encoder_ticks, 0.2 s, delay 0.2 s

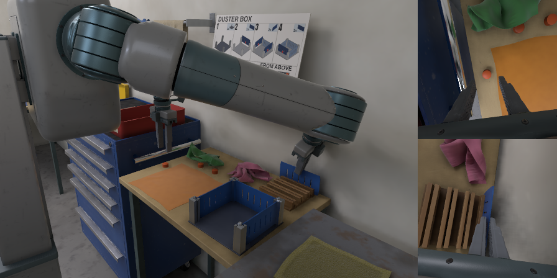R joints 70 33 -91 74 85 -49 -60, 746 -147 932, 24 38 -90, 95 11 30, 7. L joints 72 60 -102 127 -115 74 -101, 430 301 942, 0 0 -100, 12 -99 0, 50. Torso joints 876. Base. Camera -95 -774 1428, 54 77 -36, 82 -57 1
2847,2421,1013,2895,3014,1491,1364,7,2862,2732,887,3496,734,2887,896,50,876,0,0,2048

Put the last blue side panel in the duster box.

2852,2426,1011,2909,2999,1493,1379,0,2862,2732,886,3497,734,2887,897,50,876,0,0,2048
